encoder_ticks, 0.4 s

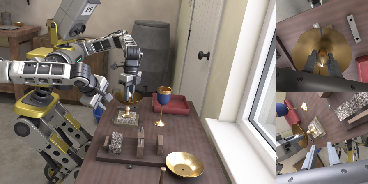R joints 57 116 -51 122 -36 67 -153, 305 -332 168, 28 63 -73, -30 -66 -69, 26. L joints 112 -15 -98 66 115 -87 46, 387 -152 128, 0 0 -100, 54 84 0, 28. Torso joints 237. Base. Camera 430 -1142 550, 0 93 -37, 100 4 9
2702,3366,1463,3433,1638,2808,310,26,3323,1878,932,2797,3359,1059,2572,28,237,0,0,2048

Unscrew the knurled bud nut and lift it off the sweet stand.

2702,3366,1463,3433,1638,2808,310,26,3369,1867,875,2792,3430,1094,3136,0,237,0,0,2048
